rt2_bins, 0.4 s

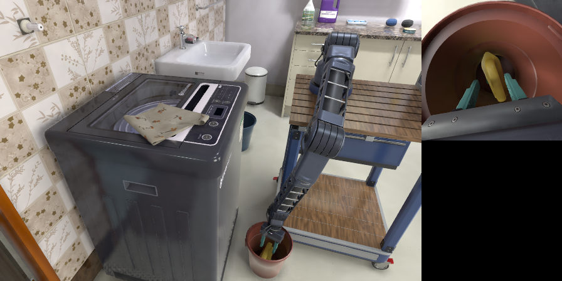R 306 419 162, 9 26 -96, 95 -31 0, 55. Camera 322 1285 1391, 26 -78 -56, -95 -31 -1

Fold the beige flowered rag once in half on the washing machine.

0 128 127 181 128 128 128 127
